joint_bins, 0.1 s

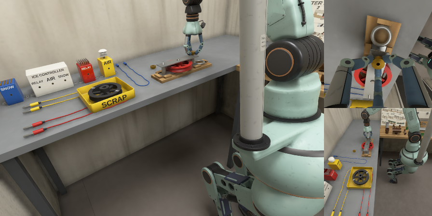R joints -2 14 98 -1 57 -168, 467 18 891, -1 0 -100, -98 17 1, 24, tips 0 -20 145, 18 10 145, -17 10 145. Torso joints 135. Base. Camera -373 559 1180, 78 -32 -53, -42 -90 -8

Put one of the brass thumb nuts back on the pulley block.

128 128 128 128 128 169 18 128 128 128 128 128 128 128 128 128 128 128 128 128
